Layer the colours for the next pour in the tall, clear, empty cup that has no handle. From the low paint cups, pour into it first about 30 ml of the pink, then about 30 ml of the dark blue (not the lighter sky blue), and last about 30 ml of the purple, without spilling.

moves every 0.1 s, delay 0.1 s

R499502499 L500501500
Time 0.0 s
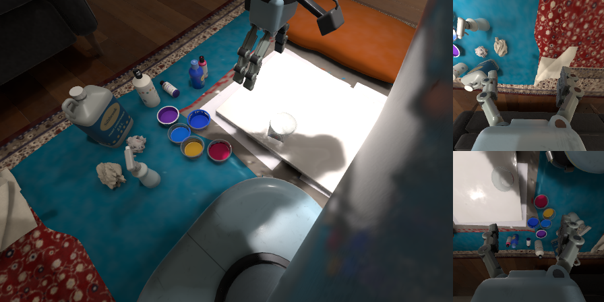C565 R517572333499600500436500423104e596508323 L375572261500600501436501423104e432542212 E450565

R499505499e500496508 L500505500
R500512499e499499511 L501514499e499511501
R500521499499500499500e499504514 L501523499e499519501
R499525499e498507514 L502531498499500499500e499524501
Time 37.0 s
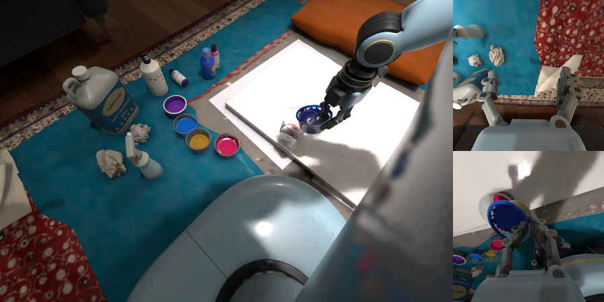C565 R568613325504600493551492415003e614498307 L382582268504600497431500428104e435548217 E454565

hold
hold
hold
hold
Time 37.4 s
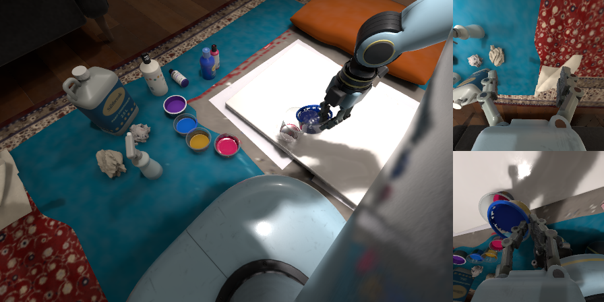C565 R568613325504600493551492415003e614498307 L382582268504600497431500428104e435548217 E454565

hold
hold
hold
hold
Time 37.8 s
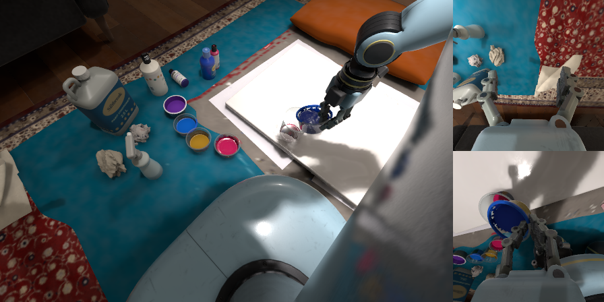C565 R568613325504600493552492415003e614498307 L382582268504600497431500428104e435548217 E454565

hold
hold
hold
hold
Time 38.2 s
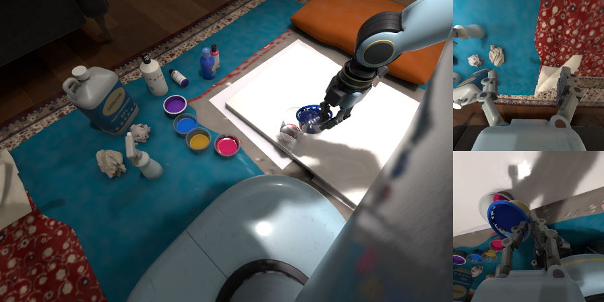C565 R568613325504600493551492415003e614498307 L382582268504600497431500428104e435548217 E454565

hold
hold
hold
hold
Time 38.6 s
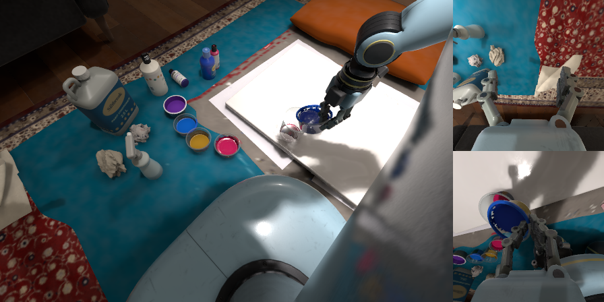C565 R568613325504600493551492415003e614498307 L382582268504600497431500428104e435548217 E454565

R500501501499500499500
R499500501497500498500
R499499502494500496500
R499498503491500495500
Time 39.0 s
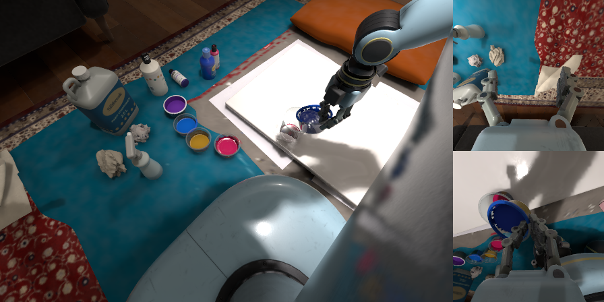C565 R568612325506599489551488415003e613499308 L382582268504600497431500428104e435548217 E454565

R498497504490500494500
R498497505490500493500
R498498505490501493500
R497498505490501494500
